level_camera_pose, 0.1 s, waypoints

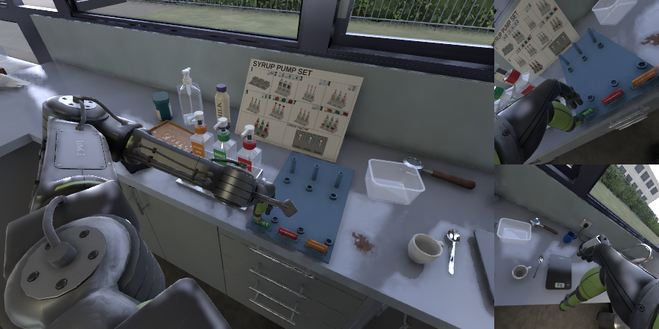R 492 205 209, 0 100 0, 74 0 67, 96, tips 15 -12 123, 21 106 124, 4 106 125, -13 107 122, -28 104 102. L 39 513 394, 0 100 0, -46 1 -89, 18, tips 15 -30 125, 24 -63 126, 6 -63 125, -10 -40 66, -21 -39 59. Base. Head 48 41. Camera 577, 0 66 76, 100 0 0
R623551302500600500574500567096t500500500i500500500m500500500r500500500l500500500 L510628348500600500454501411018t500500500i500500500m500500500r500500500l500500500 B500500500 E500500

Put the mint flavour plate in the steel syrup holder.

R623551303500600500574500567096 L510633348500600501453501412007t500493500i500506500m500505500r500500499l500500499 E496501
